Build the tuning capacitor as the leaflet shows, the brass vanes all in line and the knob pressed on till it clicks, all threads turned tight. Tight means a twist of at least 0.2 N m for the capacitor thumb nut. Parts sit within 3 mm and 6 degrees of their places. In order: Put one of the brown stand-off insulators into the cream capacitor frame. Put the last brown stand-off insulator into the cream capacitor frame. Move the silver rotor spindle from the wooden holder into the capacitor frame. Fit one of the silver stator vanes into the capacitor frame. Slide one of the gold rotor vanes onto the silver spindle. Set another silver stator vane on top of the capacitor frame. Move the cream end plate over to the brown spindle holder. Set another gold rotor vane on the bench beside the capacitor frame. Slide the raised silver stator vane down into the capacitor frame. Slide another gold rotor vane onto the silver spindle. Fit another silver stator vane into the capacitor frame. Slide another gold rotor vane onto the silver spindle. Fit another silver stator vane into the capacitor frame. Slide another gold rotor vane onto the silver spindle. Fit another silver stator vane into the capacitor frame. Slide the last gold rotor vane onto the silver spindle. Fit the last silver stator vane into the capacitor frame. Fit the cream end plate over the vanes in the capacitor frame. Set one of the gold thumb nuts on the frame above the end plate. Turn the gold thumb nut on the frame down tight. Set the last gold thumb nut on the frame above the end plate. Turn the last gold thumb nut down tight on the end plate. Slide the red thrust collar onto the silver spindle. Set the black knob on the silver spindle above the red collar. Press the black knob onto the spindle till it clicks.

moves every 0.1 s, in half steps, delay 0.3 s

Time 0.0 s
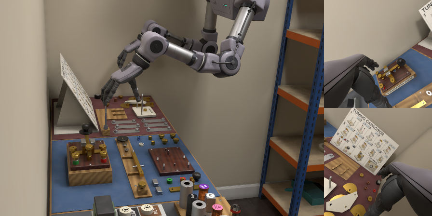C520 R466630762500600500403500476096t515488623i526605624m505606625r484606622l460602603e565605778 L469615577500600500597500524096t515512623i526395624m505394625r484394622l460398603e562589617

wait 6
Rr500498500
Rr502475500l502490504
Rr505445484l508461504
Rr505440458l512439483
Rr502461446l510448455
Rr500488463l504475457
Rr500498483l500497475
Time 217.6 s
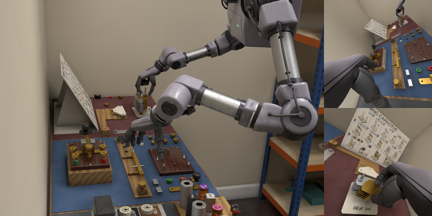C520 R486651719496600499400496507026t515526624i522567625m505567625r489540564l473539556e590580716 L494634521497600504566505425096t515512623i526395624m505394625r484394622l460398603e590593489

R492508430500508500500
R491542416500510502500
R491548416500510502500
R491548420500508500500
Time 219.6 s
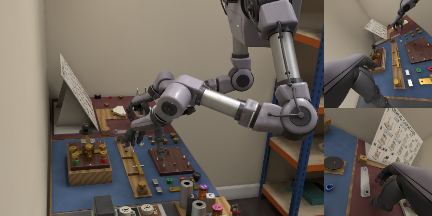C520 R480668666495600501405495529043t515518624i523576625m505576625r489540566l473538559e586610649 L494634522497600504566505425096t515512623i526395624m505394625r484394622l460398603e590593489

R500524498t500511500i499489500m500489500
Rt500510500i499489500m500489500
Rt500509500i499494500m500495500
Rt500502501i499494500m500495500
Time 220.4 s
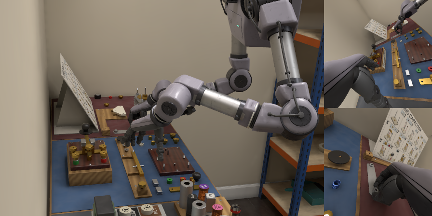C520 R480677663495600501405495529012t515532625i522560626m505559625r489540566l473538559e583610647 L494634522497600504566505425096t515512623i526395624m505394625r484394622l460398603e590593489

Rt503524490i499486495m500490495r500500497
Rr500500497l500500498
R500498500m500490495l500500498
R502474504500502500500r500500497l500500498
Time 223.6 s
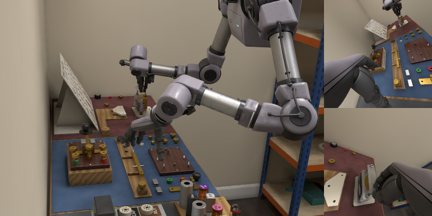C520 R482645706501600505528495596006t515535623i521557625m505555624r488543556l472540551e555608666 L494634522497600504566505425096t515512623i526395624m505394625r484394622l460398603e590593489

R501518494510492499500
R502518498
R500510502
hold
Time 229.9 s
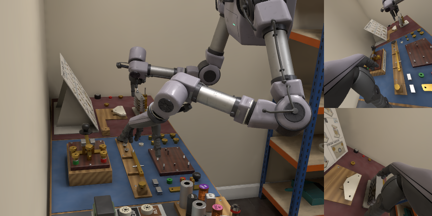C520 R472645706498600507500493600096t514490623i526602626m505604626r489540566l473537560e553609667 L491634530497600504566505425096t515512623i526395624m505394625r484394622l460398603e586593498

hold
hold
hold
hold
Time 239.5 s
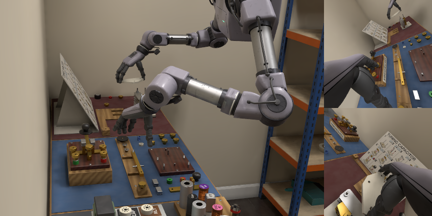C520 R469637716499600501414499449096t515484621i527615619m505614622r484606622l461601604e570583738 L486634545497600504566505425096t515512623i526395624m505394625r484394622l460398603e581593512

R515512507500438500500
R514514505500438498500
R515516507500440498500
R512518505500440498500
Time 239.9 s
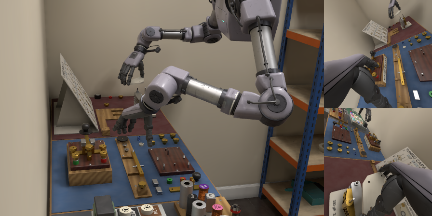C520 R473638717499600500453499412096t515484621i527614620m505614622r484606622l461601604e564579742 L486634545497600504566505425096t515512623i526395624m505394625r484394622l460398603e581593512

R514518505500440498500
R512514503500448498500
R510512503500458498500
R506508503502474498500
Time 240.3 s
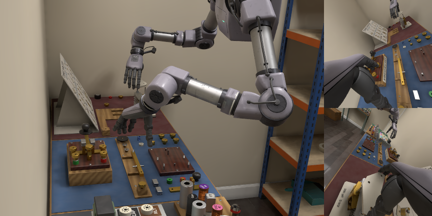C520 R476641717499600499493499400096t515484621i527614620m505614622r484606622l461601604e555585736 L486634545497600504566505425096t515512623i526395624m505394625r484394622l460398603e581593512

R502504502502488498500
hold
R500500500500498500500
hold
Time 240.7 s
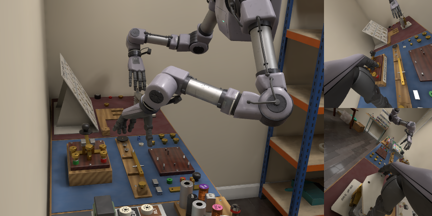C520 R479644718500600499525499403096t515484621i527614620m505614622r484606622l461601604e548590730 L486634545497600504566505425096t515512623i526395624m505394625r484394622l460398603e581593512

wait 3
Rt500509502i499484505
hold
hold
R498502502501500488500
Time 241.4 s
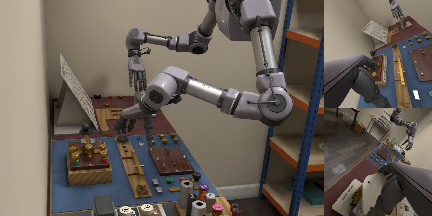C520 R479644718500600499526499404096t515484621i527614620m505614622r484606622l461601604e547590729 L486634545497600504566505425096t515512623i526395624m505394625r484394622l460398603e581593512

R498508504500500478500
R496512502501500482500
R500514500
R502510500
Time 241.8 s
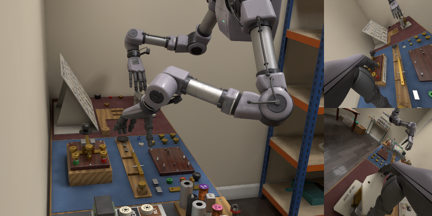C520 R479644718506600499526498404096t515483620i527614620m505614622r484606622l461601604e546591728 L486634545497600504566505425096t515512623i526395624m505394625r484394622l460398603e581593512

hold
hold
hold
R502510500
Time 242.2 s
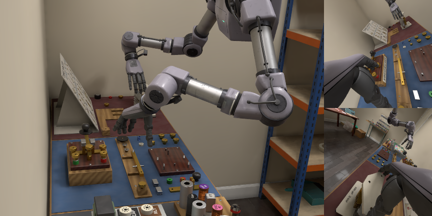C520 R479646719512599499526496404096t515483620i527614620m505613623r484606622l461601604e541592724 L486634545497600504566505425096t515512623i526395624m505394625r484394622l460398603e581593512

R500518500
R500522500
R502520500
R504514500
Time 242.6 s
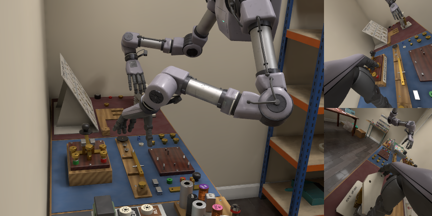C520 R479648719512599500526496404096t515483620i527614620m505613623r484606622l461601604e541592723 L486634545497600504566505425096t515512623i526395624m505394625r484394622l460398603e581593512

R506514500
hold
Rt501508502
hold
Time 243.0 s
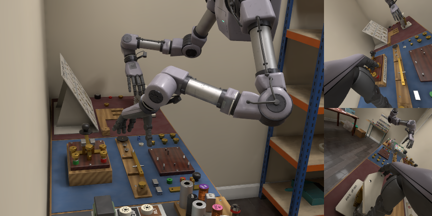C520 R478649719511599500526497404096t515483620i527615620m505614622r484606622l461601604e540593722 L485634545496600504566505425096t515512623i526395624m505394625r484394622l460398603e581593512

R506508500
R506502500
R506496500
R504496500t499508502i498481506
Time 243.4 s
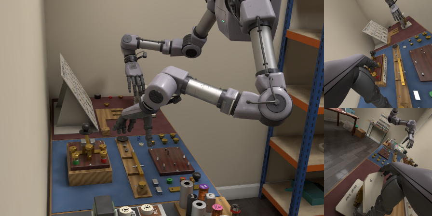C520 R478649718511599499526496404096t516483620i527615619m505614622r484606622l461601604e540593722 L485634545497600504566505425096t515512623i526395624m505394625r484394622l460398603e581593512

hold
R500498502
hold
hold
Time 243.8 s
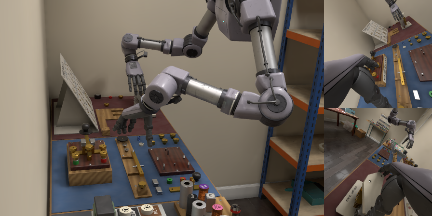C520 R479649718512599500526497404096t515483620i527614620m505613623r484606622l461601604e540593722 L486634545497600504566505425096t515512623i526395624m505394625r484394622l460398603e581593512

hold
R500502500495500510500
R502502502490500521500
R506502503490500523500i499484505
R504504502490500523500
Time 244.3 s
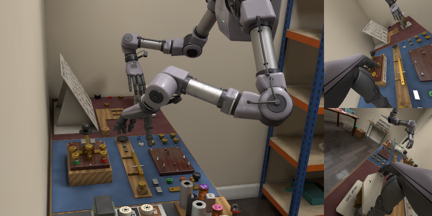C520 R479648719512599500526497404096t515482620i527614620m505613623r484606622l461601604e540593723 L486634545497600504566505425096t515512623i526395624m505394625r484394622l460398603e581593512

R502512500493498515500
R500514500t500510502i499483506
hold
R500508498
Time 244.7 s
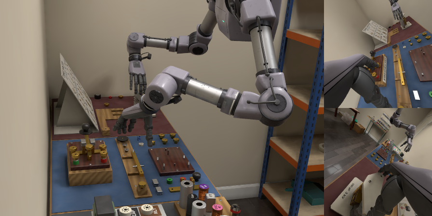C520 R479649718496600493527494404096t515482620i527614620m505613623r484606622l461601604e548590729 L486634545497600504566505425096t515512623i526395624m505394625r484394622l460398603e581593512

hold
hold
R500506498
R498502498t498508502
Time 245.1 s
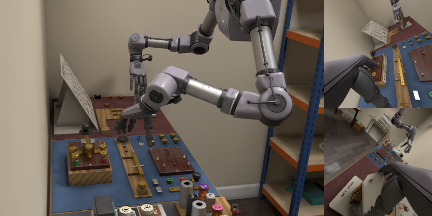C520 R479650719493599491528494404096t516484620i527615620m505614622r484606622l461601604e549590729 L486634545497600504566505425096t515512623i526395624m505394625r484394622l460398603e581593512

R498502496
R502504496
R504502500
R502500502
R502498504
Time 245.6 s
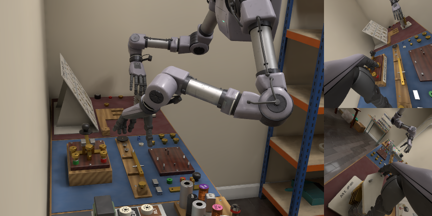C520 R479650718493599491528494404096t515483620i527614620m505614622r484606622l461601604e549590729 L486634545497600504566505425096t515512623i526395624m505394625r484394622l460398603e581593512

R500498506
R499500506500500500500
R498500504
hold
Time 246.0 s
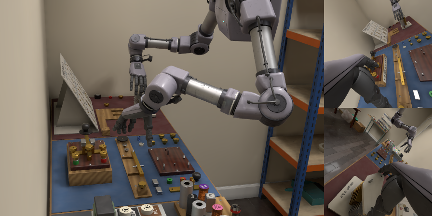C520 R479650718493599491527493404096t514483620i527614621m505613623r484606622l461601604e549590729 L486634544497600504566505425096t515512623i526395624m505394625r484394622l460398603e581593512

R500500502
hold
R500502502
hold
hold
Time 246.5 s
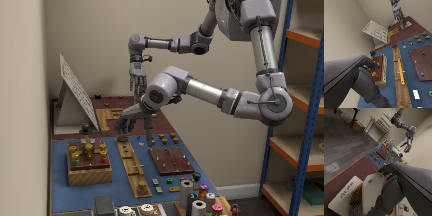C520 R479651718493599491527493404096t514483620i527614620m505614623r484606622l461601604e549590729 L486634544497600504566505425096t515512623i526395624m505394625r484394622l460398603e581593512

Rt501509502
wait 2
R500510502
R500518502
hold
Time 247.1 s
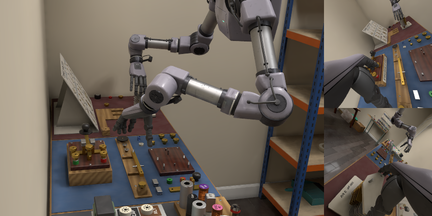C520 R479651718493599491527493404096t515483620i527614620m505614623r484606622l461601604e549591729 L486634544497600504566505425096t515512623i526395624m505394625r484394622l460398603e581593512

R500504502
hold
hold
hold
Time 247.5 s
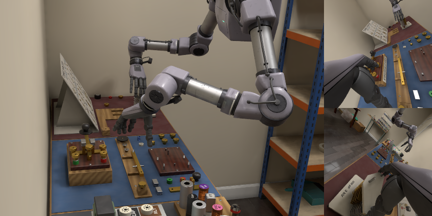C520 R479653718493599491527493404096t515483620i527614620m505614623r484606622l461601604e548591727 L486634544497600504566505425096t515512623i526395624m505394625r484394622l460398603e581593512

Rt499506501i499487504m500493501
R500500502t500502501i500496502m500498501
Rt500499500i500501500m500501500
R500498502t500499500r500501500
Rt500500499i500500499m500500499r500502500
Rt500499499m500500499r500502499l500502499
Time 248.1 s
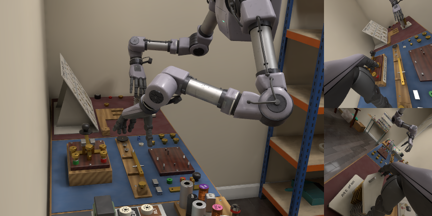C520 R479653718493599491527494404096t515483620i527615620m505614622r484606622l461601604e548592727 L486634544497600504566505425096t515512623i526395624m505394625r484394622l460398603e581593512

Rt500497498i501505497m500502498r500503498l499503498
Rt500492497i501509493m500506495r499508495l498508494
Ri501507492m500505495r499512493
R500496500t500496498i500503495m500502497l498511492
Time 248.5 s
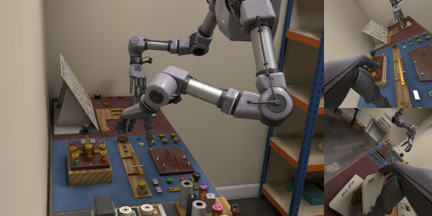C520 R479653718493599491527493404096t515481619i527616620m505616621r484607621l460601604e548591727 L486634545497600504566505425096t515512623i526395624m505394625r484394622l460398603e581593512

R500478500i500498499l498509493
R502464500i500497502r500501499
R500458500
R500466498
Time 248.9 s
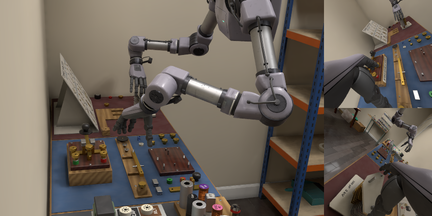C520 R479653718493599491527493404096t515474617i528622614m505621617r483618615l459607600e548591728 L486634545497600504566505425096t515512623i526395624m505394625r484394622l460398603e581593512

R500482500
hold
R500500500t500498499
hold
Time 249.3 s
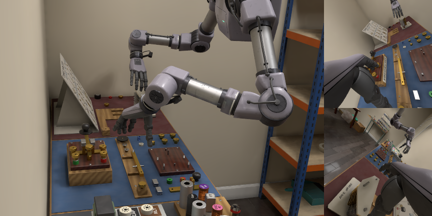C520 R479645718493599492527494404096t515476617i527619616m505620617r483619614l458612596e550588732 L486634545497600504566505425096t515512623i526395624m505394625r484394622l460398603e581593512

Rl499502498
Rt500500501i500497502m500498502r500497501
Rt500505503i499493505m500495504r503472504l502489506
Rt500510505i499489507m500490506r506433487l510454509
Rt500512505i499489506m500489506r506430463l514430485
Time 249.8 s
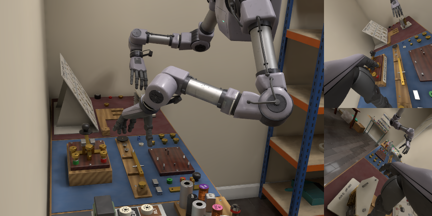C520 R479644718493599491527493404096t515476617i527619616m505620617r483619614l458612596e550588733 L486634545497600504566505425096t515512623i526395624m505394625r484394622l460398603e581593512

Rm500491505r503452451l512440458
Rr501484464l505471455
hold
Rr500499494l500500492
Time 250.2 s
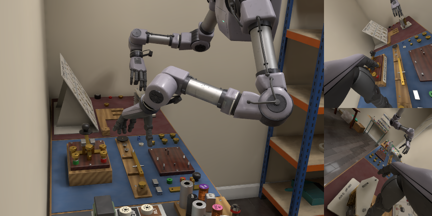C520 R479644718493599491527493404096t515485622i526607624m505610623r489548592l471552597e550588733 L486634545497600504566505425096t515512623i526395624m505394625r484394622l460398603e581593512

Rr500500498l500500497
hold
Rt500505501i500497501m500499500
R489506507500512500500t500509501i499492501m500496500
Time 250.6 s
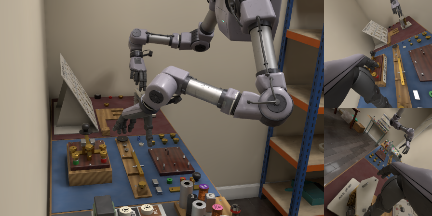C520 R479644718493599491527493404096t515488623i526606624m505606625r489540567l473537561e550588733 L486634545497600504566505425096t515512623i526395624m505394625r484394622l460398603e581593512

R475512514500528498500t500512501i499489501m500492500
R462518521500540498500t499512500i499488500m500490500
R450524526502550498500t499511500i499490500m500489500
R446528529502558498500i499490500m500489500
R446528529500558498500t500507500i499495500m500489500
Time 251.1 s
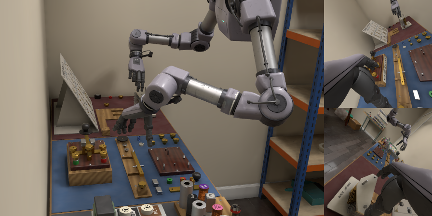C520 R476646720493599492517493402088t516496624i525598625m505602625r489540566l473537559e549587733 L486634545497600504566505425096t515512623i526395624m505394625r484394622l460398603e581593512

R444528531500558498500t500506500i500495500m500490500
R444528531500558498500i500496500m500495500
R444528531500558498500t500502500i500499500m500500499
R444528531500560498500t501507500i500497500m500498500r500500499l500500499
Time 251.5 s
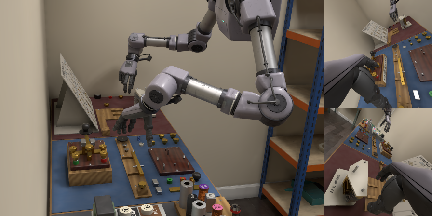C520 R467651725493600495482494402067t515507624i524586625m505590625r489540566l473537559e546588731 L486634545497600504566505425096t515512623i526395624m505394625r484394622l460398603e581593512

R442528531500560498500t501500500i500499500m500499500r500499500l500501500
R444528531500558500500t500505500i500496500m500496500r500500499l500500499
R442528531500560500500t500497500i500501500m500499500r500500501l500500501
R444526529500558498500i500501500
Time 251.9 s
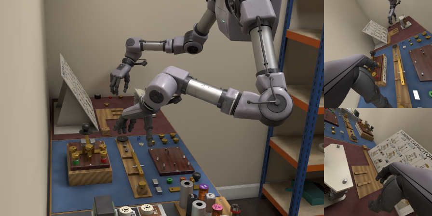C520 R453658733494600497437494423056t515512624i524583625m505584625r489540566l473537559e541590727 L486634545497600504566505425096t515512623i526395624m505394625r484394622l460398603e581593512

R450524524500550498500
R460518521500540500500
R477512514500526502500r500500499
R490506505
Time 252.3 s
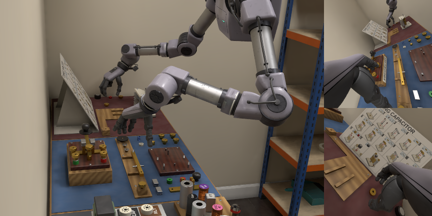C520 R441664740495600498410495457053t515513624i524582625m505581625r489540566l473537560e533591720 L486634545497600504566505425096t515512623i526395624m505394625r484394622l460398603e581593512

R498502500502502500500
hold
hold
hold
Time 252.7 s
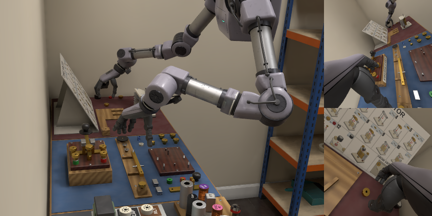C520 R435666743495600498403494476055t515512624i524582625m505582625r489540566l473537560e527591717 L486634545497600504566505425096t515512623i526395624m505394625r484394622l460398603e581593512

R505520488t500501500i500499500m500499500
R506540475t500504500i500496500m500496500
R506548479t500508500i499492500m500493500
R501544490t500511500i499490500m500490500
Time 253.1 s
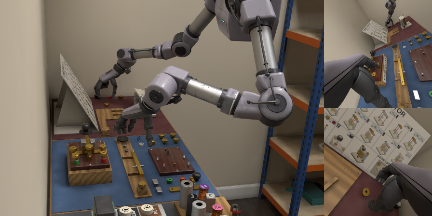C520 R435666743495600499403495476055t515512624i524582625m505582625r489540566l473537560e527591716 L486634545497600504566505425096t515512623i526395624m505394625r484394622l460398603e581593512

R498524500t500511500i499489500m500489500
R500506500t500510500i499489500m500489500
Rt500509500i499495500m500495500
Rt500503500i499495500m500495500
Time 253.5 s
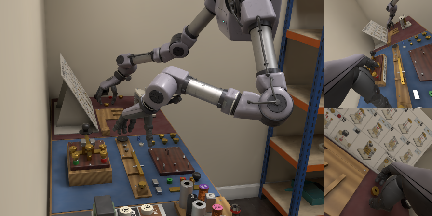C520 R436675739495600499403495476045t515517624i523577625m505577625r489540566l473537560e523591712 L486634544497600504566505425096t515512623i526395624m505394625r484394622l460398603e581593512

Rt500503500i500496500m500496500
Rt500503499i500497499m500498499
R500500500t501515496i499493498m500495498r500500498l500500498
Rt502525491i499489496m500491495r500500497
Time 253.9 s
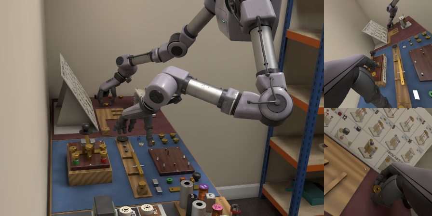C520 R436677739495600499403495476022t515529624i522566626m505566625r489540566l473537560e523591712 L486634545497600504566505425096t515512623i526395624m505394625r484394622l460398603e581593512

Rt503526490i499488496m500489495l500500497
Rt503526490i499485495m500487494r500500497
R500496500t503525491m500487495r500500497l500500498
R500474498500498500500t503524491l500500498
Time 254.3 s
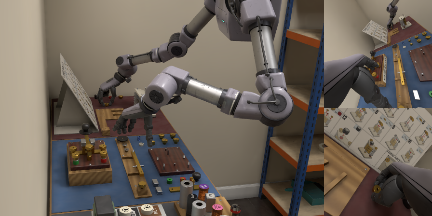C520 R436677739495600499403495476017t515531624i522563625m505564625r489540564l473538558e523591712 L486634545497600504566505425096t515512623i526395624m505394625r484394622l460398603e581593512

R503450494500492500500t503524491i499487495m500488495r500500497l500500498
R508432477500474500500t503522492i499488496m500490496l500500498
R515426463500458500500t502519494i499490497r500501497l500501498
R516434453498448500500t502518494m500491497l500501498
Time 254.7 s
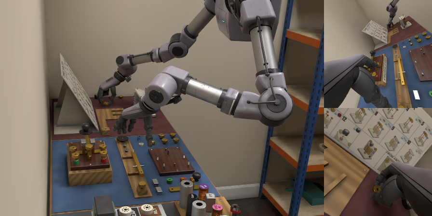C520 R436674739495600499403495475016t515531624i522563625m505563625r489540561l473538556e525592713 L485634544497600504566505425096t515512623i526395624m505394625r484394622l460398603e581593512

R518448448498442500500t502517494i499491497m500492497r500501498l500501498
R518452446498438500500r500501499l500501498
R518454446498438498500t502516495r500501499
R518454448498440498500t502517494r500502499l500501499
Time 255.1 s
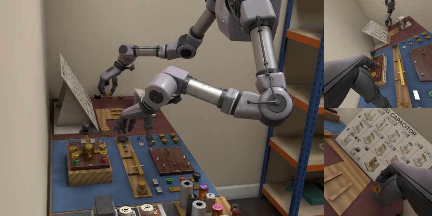C520 R439660732495600498414495450017t515531624i522563625m505563625r488541557l473538553e534593718 L486634545497600504566505425096t515512623i526395624m505394625r484394622l460398603e581593512

R518454446498440500500t502519494i499490497m500491496l500501499
R520452446498438500500
R518456448500440498500i499489497m500490496
R512462455500450498500
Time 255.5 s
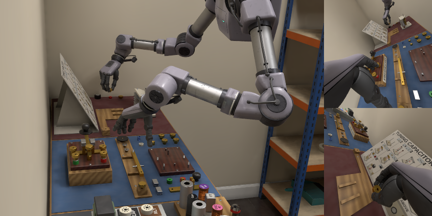C520 R443650720497600496444495417017t515531624i522563625m505563625r488542556l472539551e531591719 L486634545497600504566505425096t515512623i526395624m505394625r484394622l460398603e581593512

R509472465498462498500
R506484481498480498500
Rt503518494i499491497m500492497
hold
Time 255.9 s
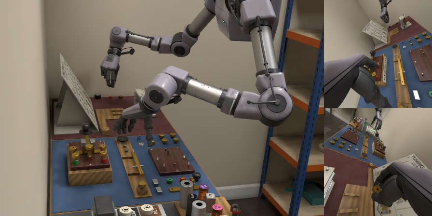C520 R447641711498600496480496402017t515531624i522563625m505563625r488543556l472540551e526591715 L486634545497600504566505425096t515512623i526395624m505394625r484394622l460398603e581593512

Rt502517495
hold
B495497504
B487492511
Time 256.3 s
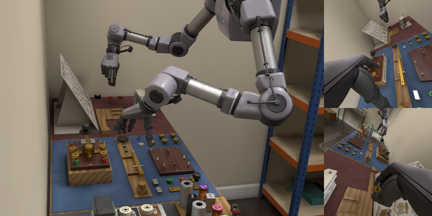C520 R448638707500600495492495400017t516531624i522563625m505563625r488543556l472540551e524591714 L486634545497600504566505425096t515512623i526395624m505394625r484394622l460398603e581593512

R504500502500498500500 B478485519
B469479526
B461474532
B456470538
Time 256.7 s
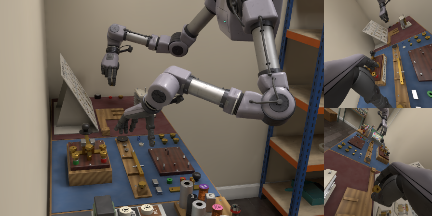C520 R448638707500600495494495400017t515531624i522563625m505563625r488543556l472540551e525591715 L488634545496600504567505426096t515512623i526395624m505394625r484394622l460398603e585593514

B451466542
R500500502 B448464545
Rt502516495i499492497m500493497 B446463546
B446462547
